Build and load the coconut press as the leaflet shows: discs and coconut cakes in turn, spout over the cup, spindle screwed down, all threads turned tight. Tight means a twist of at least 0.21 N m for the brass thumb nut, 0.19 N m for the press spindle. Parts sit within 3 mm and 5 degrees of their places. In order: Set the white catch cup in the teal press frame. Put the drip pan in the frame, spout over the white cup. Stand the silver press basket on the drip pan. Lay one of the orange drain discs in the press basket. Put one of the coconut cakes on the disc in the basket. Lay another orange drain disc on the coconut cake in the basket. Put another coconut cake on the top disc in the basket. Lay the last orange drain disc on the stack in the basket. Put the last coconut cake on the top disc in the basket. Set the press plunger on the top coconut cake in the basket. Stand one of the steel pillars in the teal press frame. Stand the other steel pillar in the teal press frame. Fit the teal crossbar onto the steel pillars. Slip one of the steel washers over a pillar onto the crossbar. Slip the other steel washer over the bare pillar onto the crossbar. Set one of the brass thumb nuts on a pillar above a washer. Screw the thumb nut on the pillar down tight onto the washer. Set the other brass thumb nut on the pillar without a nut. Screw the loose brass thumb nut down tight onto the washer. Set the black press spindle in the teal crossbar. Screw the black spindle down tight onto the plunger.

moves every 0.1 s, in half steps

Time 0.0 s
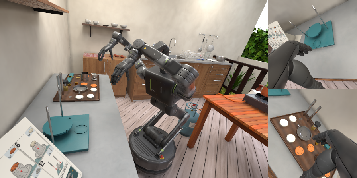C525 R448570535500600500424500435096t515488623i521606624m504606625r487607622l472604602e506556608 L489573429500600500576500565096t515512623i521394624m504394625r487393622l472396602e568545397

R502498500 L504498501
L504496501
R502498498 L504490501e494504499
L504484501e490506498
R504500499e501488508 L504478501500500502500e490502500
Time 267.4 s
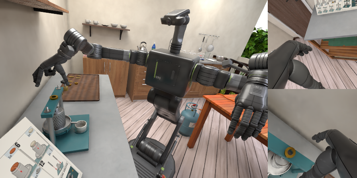C525 R416569385500600500406500466096t516488623i524605625m506606625r490540566l478539559e440544470 L591561336500600500560500580096t515512623i521394624m504394625r487393622l472396602e676545372

R501486513t499515501i500491501m500490500
R504480532t500515501i500489500m500488500
R505486561t500513500m500488500
R504496588t500513500i500492499m500488500
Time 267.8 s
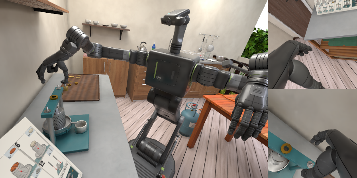C525 R417566391499600500406499466073t515505624i523593625m506594625r490540566l478539559e439543476 L591561335500600500560500580096t515512623i521394624m504394625r487393622l472396602e676545372

R502508605t500513500i500489500m500488500
R498516608t500507500i500487500m500488500
R496520609t500504500i500488500m500489500
R494524608501498498500t500502500i500495500m500495500
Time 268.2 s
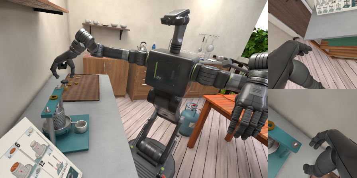C525 R417569414499600499406499466047t515516624i523579625m506578625r490540566l478539559e438546498 L591561336500600500560500580096t515512623i521394624m504394625r487393622l472396602e676545372

R492526607501492498500t500499500i500499500m500499500
R488528606501488498500t501509499i500496500m500496499r500500499l501501499
R486530605500484500500t500501500i500498500m500499500r501500500l501500501
R485532604500480500500t500507499i500496499m500496499r500500499l501500500
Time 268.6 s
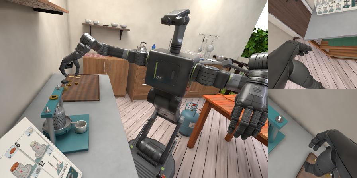C525 R415575436500600499409499458038t516521624i523574625m506574625r490540565l479539559e446547523 L591561336500600500560500580096t515512623i521394624m504394625r487393622l472396602e676545372

R482532605500478500500t499497500i500501500m500501500r500500501l500500501
R479532602501478498500
R475534600501476498500e570492581
R474536598500476500500
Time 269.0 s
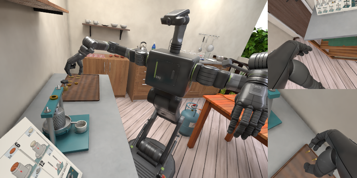C525 R411582458500600500417500444041t515519624i523575625m506575625r490540566l479539560e461544544 L591561336500600500560500580096t515512623i521394624m504394625r487393622l472396602e676545372

R472536599500476500500
R470538598500478500500
R467538599500478500500
R466540596502478501500
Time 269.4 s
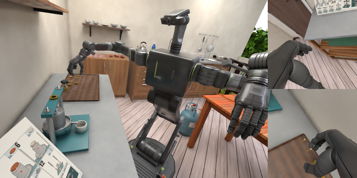C525 R404590479500600499428500431041t515519624i523575625m506575625r490540566l479539560e473543554 L591561336500600500560500580096t515512623i521394624m504394625r487393622l472396602e676545372

R463540593502480501500e525512517
R462542590500484500500e515518511
R460544591e507516505
R458546591502496501500e500514500
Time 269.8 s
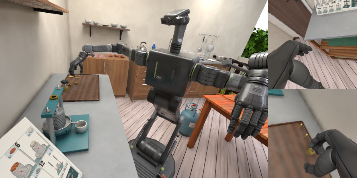C525 R396599499501600499436500423041t515519624i523575625m506575625r490540566l479539560e477545557 L591561336500600500560500580096t515512623i521394624m504394625r487393622l472396602e676545372

R457550588e495518496
R457552582e486522492 Le501498503
R457556577
R460558565
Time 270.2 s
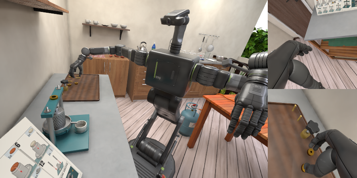C525 R387611518500600499436500423042t515519624i523575625m506575625r490540566l479539560e474550555 L591561336500600500560500580096t515512623i521394624m504394625r487393622l472396602e676545372

R471558542
R484546522
R495530507
R500516500
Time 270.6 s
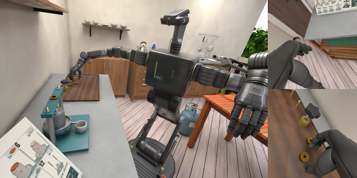C525 R383621524500600500436500423042t515519624i523575625m506575625r490540566l479539560e470553552 L591561336500600500560500580096t515512623i521394624m504394625r487393622l472396602e676545372

hold
hold
hold
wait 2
R500498494
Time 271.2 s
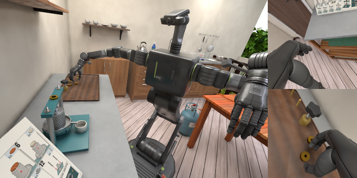C525 R383622524500600500436500423042t515519624i523575625m506575625r490540566l479539560e469553552 L591561336500600500560500580096t515512623i521394624m504394625r487393622l472396602e676545372

R501498492
hold
hold
hold
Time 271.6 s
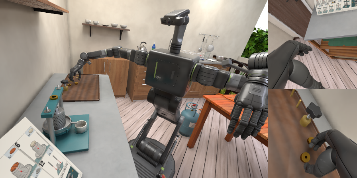C525 R383622523500600500436500423042t515519624i523575625m506575625r490540566l479539560e469553552 L591561336500600500560500580096t515512623i521394624m504394625r487393622l472396602e676545372

R499508497
R499520497
R499528497
R499528497
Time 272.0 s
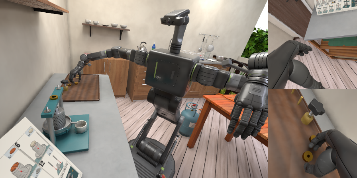C525 R383627523500600500436500423042t515519624i523575625m506575625r490540566l479539560e468554551 L591561336500600500560500580096t515512623i521394624m504394625r487393622l472396602e676545372

R499520497
R501512498
R501504498
hold
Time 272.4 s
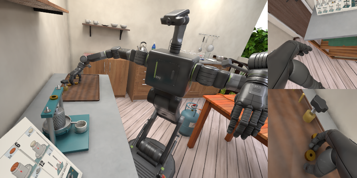C525 R383629523500600500436500423042t515519624i523575625m506575625r490540566l479539560e468554550 L591561336500600500560500580096t515512623i521394624m504394625r487393622l472396602e676545372

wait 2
Rt500504500i500495500m500496500
hold
Rt500504500i500495500m500496500
Rt500503500i500495500m500496500
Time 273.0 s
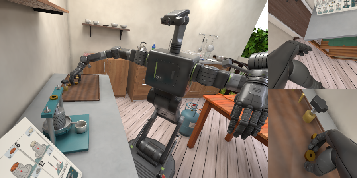C525 R383629523500600500436500423033t515523624i523570625m506571625r490540566l479539560e468554550 L591561336500600500560500580096t515512623i521394624m504394625r487393622l472396602e676545372

Rt500503500i500495500m500496500
Rt500503500i500495500m500496500
Rt500503500i500495500m500496500
Rt500503500i500495500m500496500
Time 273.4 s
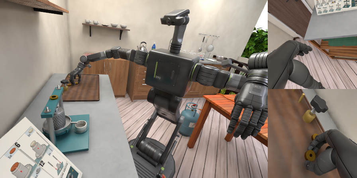C525 R383629523500600500436500423025t515525624i524565626m506566625r490540566l479539560e468554550 L591561336500600500560500580096t515512623i521394624m504394625r487393622l472396602e676545372

Rt500499501i500500499m500496501
Rt500499500i500501499m500496500
Rt501505499i500497499m500500499r500500499
Rt501511497i499493499m500499498r500500497l500500498
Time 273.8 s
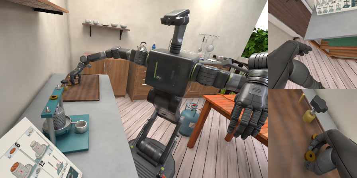C525 R383629523500600500436500423024t515525624i524564625m506564625r490540566l479539560e468554550 L591561336500600500560500580096t515512623i521394624m504394625r487393622l472396602e676545372

Rt501510498m500499499l501500497
Rt501509498m500497499r500500497
Rt501510498m500496499r500500497l501501497
Rr500500497
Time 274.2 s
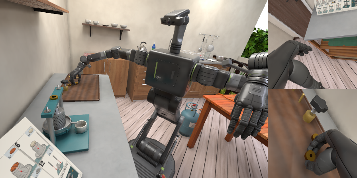C525 R383629523500600500436500423022t515526624i524563625m506564625r490540562l479540556e468554550 L591561336500600500560500580096t515512623i521394624m504394625r487393622l472396602e676545372

Ri499494499r500500497l500500498
Rr500500497l500500498
Ri499493498l500500498
R501490498t501511498r500501497l500501498
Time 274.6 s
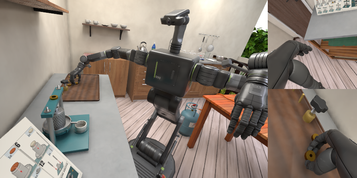C525 R383629523500600500436500423022t515526624i524563626m506564625r490540559l479540553e468554550 L591561336500600500560500580096t515512623i521394624m504394625r487393622l472396602e676545372

R501474498l500501498
R507460488500496500500t501512497m500496498
R517448470500492500500i499493498r500501499l500501499
R529444447500488500500t501513497m500495498l500501499
